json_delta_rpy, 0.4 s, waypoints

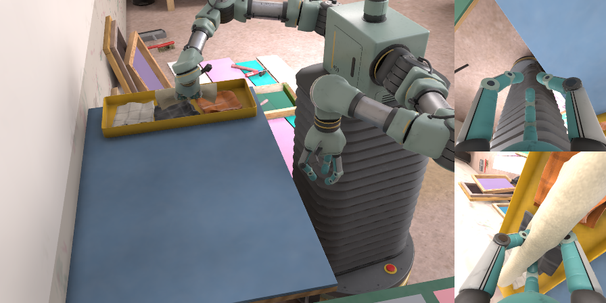R 529 -348 90, -10 -66 -74, 15 73 -67, 11, tips 0 -2 144, 13 14 147, -13 14 146. L 342 335 190, 0 0 -100, 97 -24 0, 27, tips 0 21 146, 18 -11 147, -19 -11 147. Base. Camera 792 1096 961, -21 -76 -62, -95 31 -5

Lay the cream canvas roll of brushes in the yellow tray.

{"right": {"position": {"x": 0.4, "y": -0.3, "z": -7.9}, "grip": 0.05, "thumb": {"thumb_x": 0.0, "thumb_y": 17.6, "thumb_z": -12.2}, "index": {"index_x": -5.1, "index_y": -13.5, "index_z": -3.8}, "middle": {"middle_x": 2.5, "middle_y": -11.8, "middle_z": -2.8}}, "left": {"position": {"x": 0.0, "y": 0.1, "z": 0.0}, "thumb": {"thumb_x": 0.0, "thumb_y": 0.2, "thumb_z": -0.4}, "index": {"index_x": 0.2, "index_y": -0.1, "index_z": -0.3}, "middle": {"middle_x": 0.3, "middle_y": -0.3, "middle_z": -0.3}}}
